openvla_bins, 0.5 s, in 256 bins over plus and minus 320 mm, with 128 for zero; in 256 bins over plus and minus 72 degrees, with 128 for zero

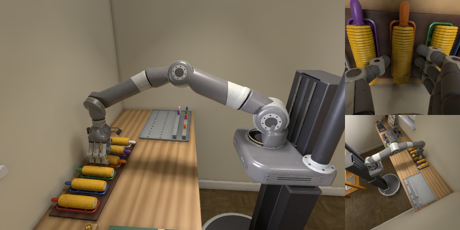R -342 204 958, -1 92 38, -12 38 -92, 54, tips 0 -40 176, 30 38 178, 0 38 178, -30 38 178. Base. Camera 660, 1 -90 -43

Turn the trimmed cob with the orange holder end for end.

128 131 130 128 128 128 59 128 131 128 128 124 128 128 124 128 128 125 128 128 128 128
